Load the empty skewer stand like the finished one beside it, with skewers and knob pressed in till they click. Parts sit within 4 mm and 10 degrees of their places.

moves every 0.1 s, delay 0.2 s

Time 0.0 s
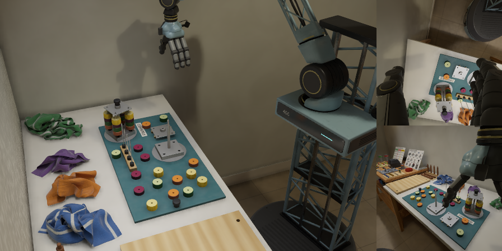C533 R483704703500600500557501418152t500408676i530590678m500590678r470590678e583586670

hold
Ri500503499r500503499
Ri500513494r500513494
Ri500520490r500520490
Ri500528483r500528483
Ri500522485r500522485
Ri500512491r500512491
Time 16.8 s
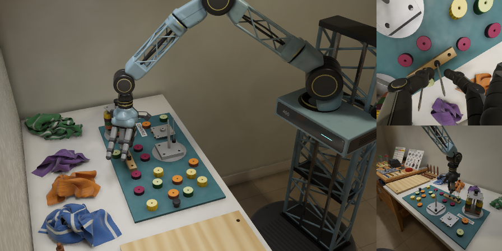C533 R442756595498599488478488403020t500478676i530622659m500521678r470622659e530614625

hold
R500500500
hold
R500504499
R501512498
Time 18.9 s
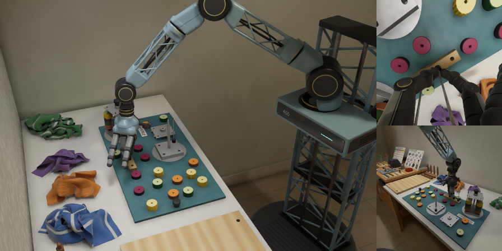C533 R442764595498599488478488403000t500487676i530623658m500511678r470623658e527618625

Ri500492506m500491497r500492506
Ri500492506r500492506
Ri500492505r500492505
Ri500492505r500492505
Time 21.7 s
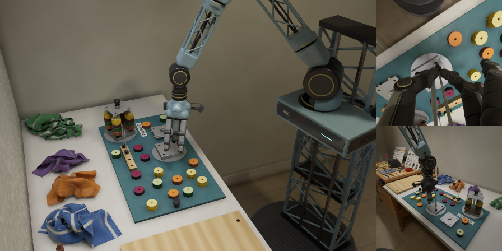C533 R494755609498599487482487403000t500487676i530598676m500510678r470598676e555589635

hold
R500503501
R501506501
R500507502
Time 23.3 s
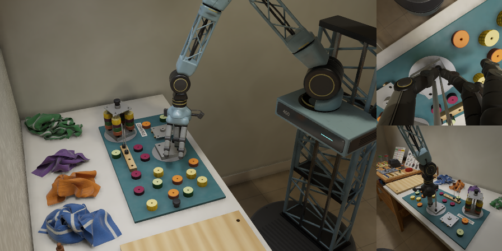C533 R494762610498599487482487403000t500487676i530598676m500510678r470598676e551593636

R500511500
R501513500
R501516499
R501518499
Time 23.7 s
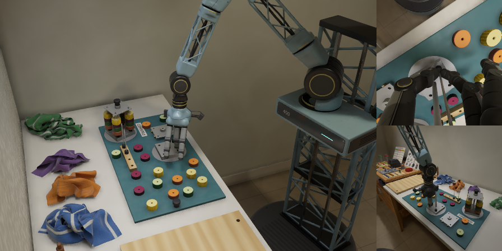C533 R494763610497599487482487403000t500489675i530598676m500511678r470598676e549594636

R501519499
R501517499
R501511499
R501505499
R501499499
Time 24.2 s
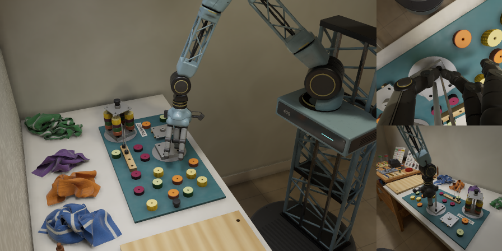C533 R494764610497599487482487403000t500490674i530598676m500512677r470598676e549594636

R501495499
R501495499
R500496500
hold
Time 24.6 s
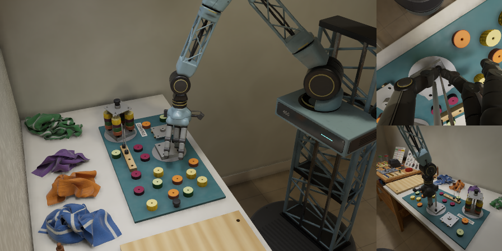C533 R494763610498599487482487403000t500488676i530598676m500511678r470598676e550593636

hold
R500493500t500505498i500500499m500494497
R500486500t500502499i500500499m500498499
R500473500500504500500t500499500i500501500m500501500
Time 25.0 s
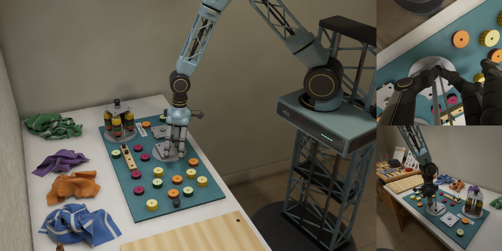C533 R494762610498599487482487403000t500487676i530598676m500510678r470598676e551593636

R501462500500508500500i500501500
R501452500500510500500t500499500m500501500
R500448500500512500500t500499500
R496446500500512499500t500497500m500503500
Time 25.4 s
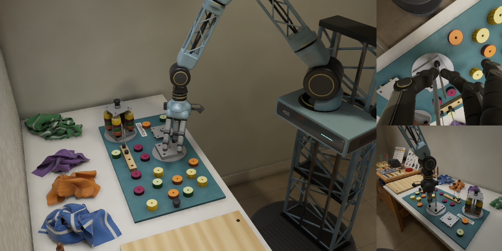C533 R494749610496599488475487404003t500486676i530599675m500512679r470598676e561583634

R489449500500512499500t500494500i500509495m500506500r500509495
R473462503500512499500t500492500i500516491m500508500r500515491
R457478505500513500500i500520487r500515491
R447494506500513500500i500516488r500513491
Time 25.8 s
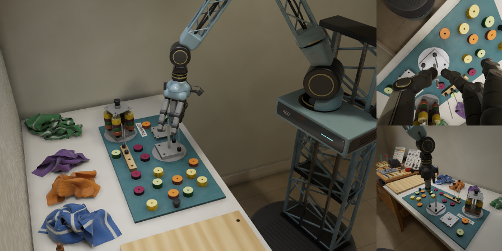C533 R491727610494599489458487410010t500482676i530602673m500516679r470602673e573575628

R445502506500513500500i500509493m500501499r500510492
R445504506500512500500i500505496r500509492
R445505506501512500500i500505496r500509492
R445506506501512501500i500505496r500507494
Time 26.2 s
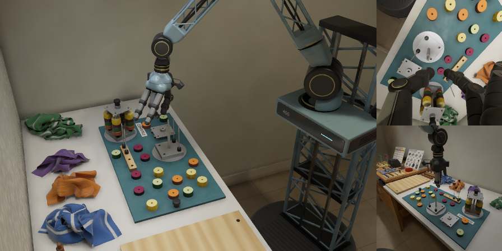C533 R470724613493599490442488420019t500477676i530619662m500520678r470617664e561583627

R445507505500512501500r500503497
R447512505500513501500r500504496
R452520506501513501500i500502498r500504496
R466535503501512501500r500503497
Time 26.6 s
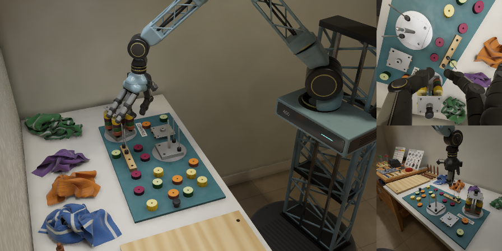C533 R446726615492599491428488431020t500477676i530623659m500520678r470620661e546595625

R480547502500512501500r500503497
R492552501500512501500r500503497
R498549500501511502500r500503497
R502538500501507502500r500503497
